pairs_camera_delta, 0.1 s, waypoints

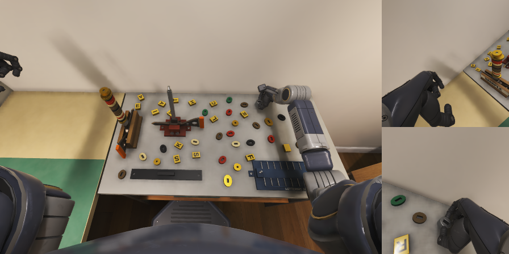R 332 -115 794, -18 46 87, 22 -84 49, 10, tips 18 29 107, 18 63 108, 6 44 70, -10 40 62, -21 39 56. L -491 -119 449, 8 51 86, -19 85 -49, 26, tips 16 -19 106, 17 -75 108, 6 -43 75, -10 -40 66, -22 -39 60. Base. Head 1 60. Camera 1414, 0 -50 -87

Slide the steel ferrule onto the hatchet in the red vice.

R: position x=-10 y=-16 z=-29 rotation rx=+0.1 ry=+0.5 rz=-0.6 grip=-10 thumb thumb_x=+1 thumb_y=+9 thumb_z=-4 index index_x=+2 index_y=-11 index_z=-5 middle middle_x=+0 middle_y=+0 middle_z=-3 ring ring_x=+0 ring_y=+0 ring_z=-3 little little_x=+1 little_y=+0 little_z=-1 | L: position x=+0 y=+0 z=+0 grip=+1 thumb thumb_x=+0 thumb_y=+0 thumb_z=+0 index index_x=+0 index_y=+0 index_z=+0 middle middle_x=+0 middle_y=+0 middle_z=+0 ring ring_x=+0 ring_y=+1 ring_z=-1 little little_x=+0 little_y=+0 little_z=+0 | head pan=+0.5 tilt=-0.1
